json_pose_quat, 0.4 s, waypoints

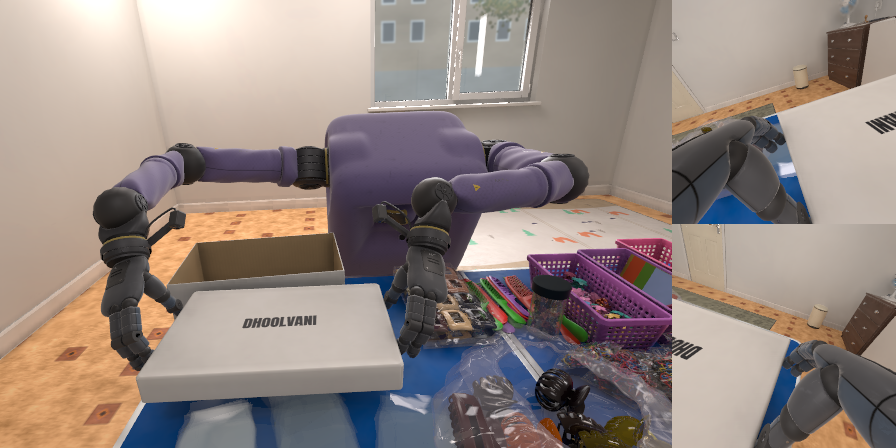R 722 -457 100, 2 41 -91, 99 -10 -3, 83, tips 16 -11 104, 26 93 106, 7 93 106. L 720 -117 95, 3 -42 -91, -99 -11 2, 83, tips 14 11 104, 26 -92 106, 7 -92 106. Camera 1147 -211 409, -94 2 -34, 4 100 -4
{"right": {"position": [0.722, -0.457, 0.100], "rotation": [0.149, -0.727, -0.655, -0.145], "gripper": 0.083, "thumb": [0.016, -0.011, 0.104], "index": [0.026, 0.093, 0.106], "middle": [0.007, 0.093, 0.106]}, "left": {"position": [0.720, -0.117, 0.095], "rotation": [0.152, 0.729, -0.649, 0.154], "gripper": 0.083, "thumb": [0.014, 0.011, 0.104], "index": [0.026, -0.092, 0.106], "middle": [0.007, -0.092, 0.106]}}

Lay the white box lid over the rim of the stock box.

{"right": {"position": [0.706, -0.457, 0.166], "rotation": [0.148, -0.723, -0.657, -0.154], "thumb": [0.021, -0.012, 0.104], "index": [0.026, 0.091, 0.107], "middle": [0.007, 0.091, 0.107]}, "left": {"position": [0.698, -0.128, 0.157], "rotation": [0.148, 0.723, -0.657, 0.155], "thumb": [0.026, 0.009, 0.104], "index": [0.026, -0.092, 0.107], "middle": [0.007, -0.092, 0.107]}}
